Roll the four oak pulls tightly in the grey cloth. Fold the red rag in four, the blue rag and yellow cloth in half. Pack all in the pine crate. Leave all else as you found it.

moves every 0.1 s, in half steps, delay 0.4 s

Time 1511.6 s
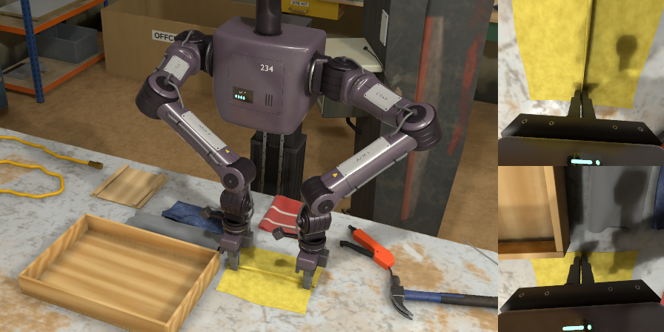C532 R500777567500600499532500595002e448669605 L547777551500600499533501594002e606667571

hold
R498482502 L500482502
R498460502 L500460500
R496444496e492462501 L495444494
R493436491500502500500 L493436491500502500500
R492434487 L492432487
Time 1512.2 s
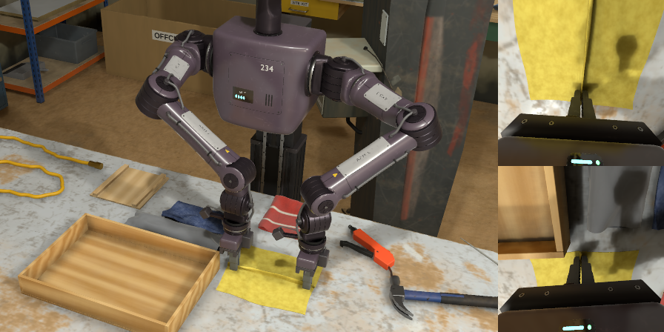C532 R500776567500600500532500595003e448668605 L548776551500600499533500595002e607666571

R492436485 L492434485
R492434485 L492436483
R490438485500502500500 L490438481
R487452475 L487452471498502500500
R484468466496502500500 L483468460496504500500
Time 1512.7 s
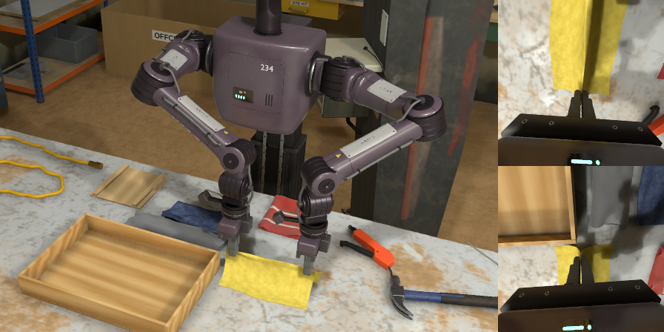C532 R499762565500600500533500594003e446660605 L546761548499600499533501594002e609661573

R483478460496502502500 L481476454496504500500
R481478458496504502500e522488497 L481476454496502500500
R481476460494504503500 L481476454494502501500
R483478460494502503500 L481478456494504503500
R481492460492502503500 L481492458492502503500e475492489
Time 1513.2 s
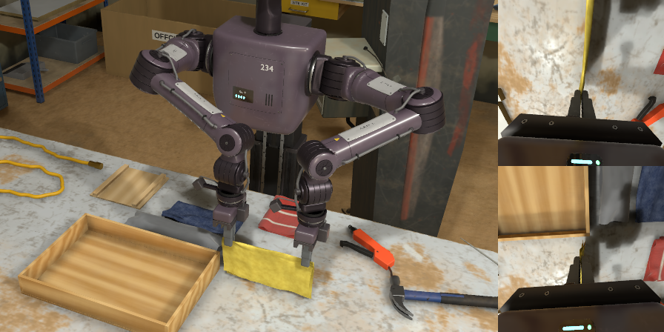C532 R496749557500600498535502594003e445653606 L543749539499600498535502594002e607656572

R481508460488502503500 L483508458490500503500
R481516460488500503500 L481516458488500503500
R483516462490500503500 L483516462488500503500
R489508477492500503500 L489508477492500503500
hold
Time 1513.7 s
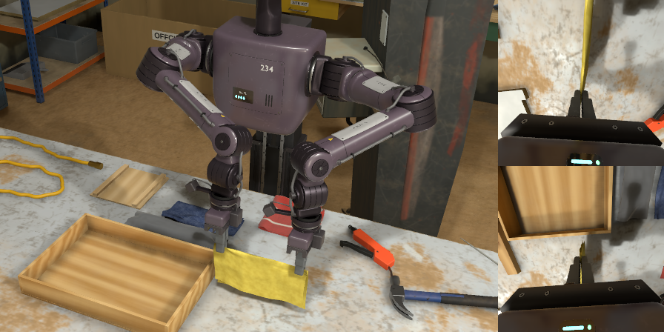C532 R490745543497600492537509592003e450651606 L537745525497600492537509593002e599654568

R498498504
hold
hold
hold
R496500504 L498500502
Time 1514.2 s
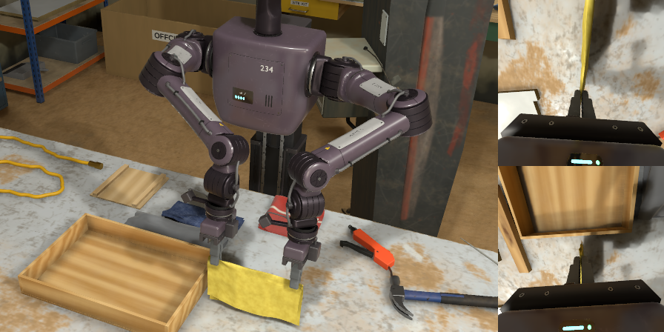C532 R488748538495599487537514592003e452653605 L535748519495599487536514592002e597655567

R494500505 L496500500
hold
hold
hold
hold
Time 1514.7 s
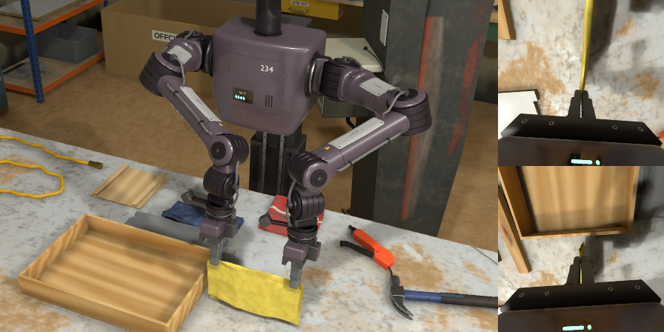C532 R488748538495599487537514592003e451653605 L535748519495599487536514592002e597655567

hold
hold
L498498504
hold
hold
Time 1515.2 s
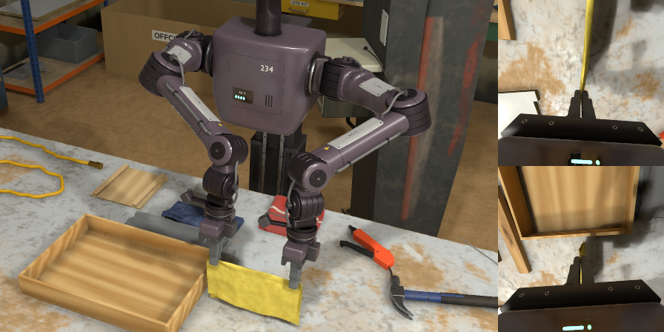C532 R488748538495599487537514592003e451653605 L535748519495599487536514592002e597655567

hold
hold
hold
hold
hold
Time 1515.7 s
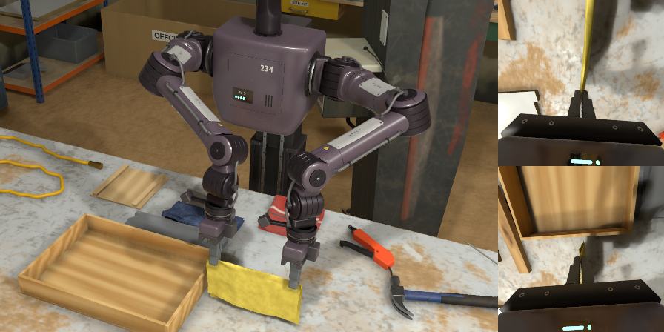C532 R488748538495599487537514592003e451653605 L535748519495599487536514592002e597655567

R506524521496500500500 L506524521496500500500
R515548539492500503500 L515546539492500503500
R518546548489500505500e484514502 L520546548489500505500
R518534552487500506500e488506501 L520534552487500506500
R518530554487500506500e492506501 L518530554485500506500
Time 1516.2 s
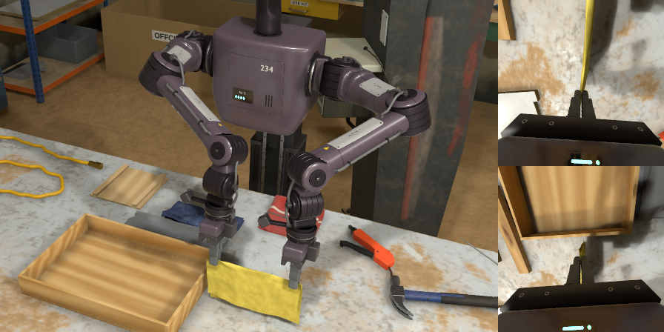C532 R488750539495599486537515592003e450654605 L535750520495599486536515592002e598656567

R518530554487500506500 L518530552485500506500
R518532550487500506500 L518532550487500506500
R518534548487500506500 L518532548487500506500
R518534550487500506500 L518532548487500506500
R518530550488500503500 L518530548489500505500e540530532
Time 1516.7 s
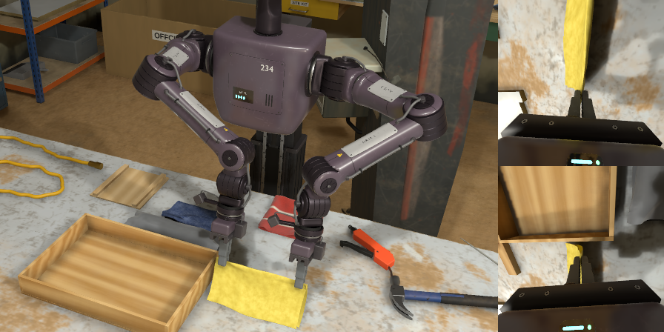C532 R494761552489596474536528589003e447657605 L541761534490596473535528589002e611662574

R515528545490500503500 L515528545490502503500e531528529
R513526539494500503500 L515526539492502503500e521514522
R512526535496500502500 L512524535e516512518
R512522533496500502500e504538500 L512522533496500500500e514512515
R506512521 L509514523
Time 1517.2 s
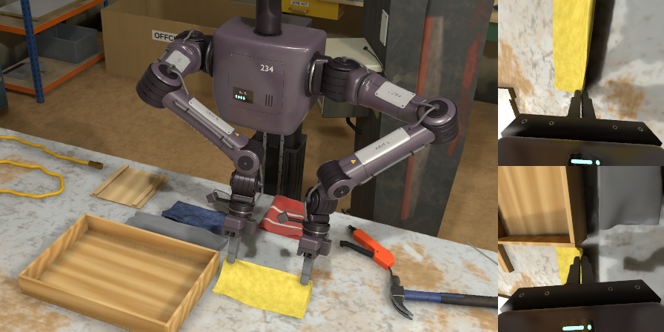C532 R499770565485592463534540585003e450662604 L546770546486592463534540585002e621669582

hold
hold
hold
hold
hold
